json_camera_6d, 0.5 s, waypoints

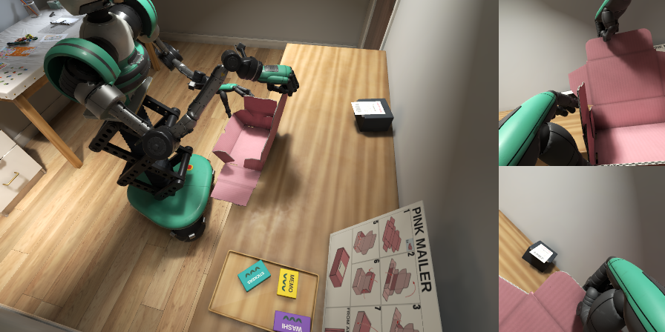R 129 -233 858, 45 55 71, 89 -30 -33, 0, tips 21 44 80, 18 48 125, 6 43 74, -10 40 66, -22 39 60. L -37 -236 1084, 53 84 14, -78 40 49, 96, tips 15 12 123, 21 -106 124, 4 -106 126, -12 -107 122, -28 -104 102. Base. Camera 1591, -6 -61 -79
{"right": {"position": [0.129, -0.233, 0.858], "rotation": [-0.031, -0.780, 0.625, 0.893, -0.303, -0.334], "gripper": 0.000, "thumb": [0.021, 0.044, 0.080], "index": [0.018, 0.048, 0.125], "middle": [0.006, 0.043, 0.074], "ring": [-0.010, 0.040, 0.066], "little": [-0.022, 0.039, 0.060]}, "left": {"position": [-0.037, -0.236, 1.084], "rotation": [-0.349, 0.366, -0.863, -0.776, 0.404, 0.485], "gripper": 0.096, "thumb": [0.015, 0.012, 0.123], "index": [0.021, -0.106, 0.124], "middle": [0.004, -0.106, 0.126], "ring": [-0.012, -0.107, 0.122], "little": [-0.028, -0.104, 0.102]}, "base": [0.000, 0.000, 0.000]}

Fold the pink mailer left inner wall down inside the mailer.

{"right": {"position": [0.108, -0.237, 0.866], "rotation": [-0.029, -0.761, 0.648, 0.850, -0.360, -0.385], "gripper": 0.000, "thumb": [0.020, 0.044, 0.081], "index": [0.017, 0.048, 0.125], "middle": [0.007, 0.042, 0.074], "ring": [-0.010, 0.041, 0.066], "little": [-0.022, 0.039, 0.059]}, "left": {"position": [-0.015, -0.227, 1.074], "rotation": [-0.317, 0.398, -0.861, -0.772, 0.419, 0.478], "gripper": 0.096, "thumb": [0.015, 0.012, 0.123], "index": [0.022, -0.102, 0.125], "middle": [0.004, -0.107, 0.125], "ring": [-0.012, -0.107, 0.122], "little": [-0.028, -0.104, 0.102]}, "base": [0.000, 0.000, 0.000]}
